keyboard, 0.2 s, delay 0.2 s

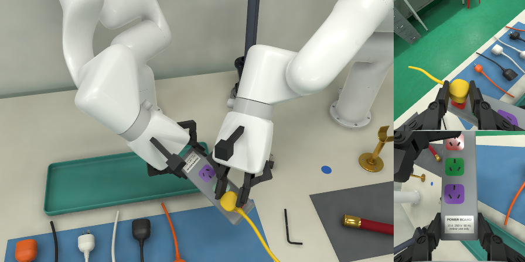R -20 659 510, 66 75 -1, -65 57 -50, 59. L 67 613 399, -24 71 -67, -86 17 49, 36. Camera 848, 0 74 67, 100 0 0

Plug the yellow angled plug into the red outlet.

R> x10 L> f2 w1 x36
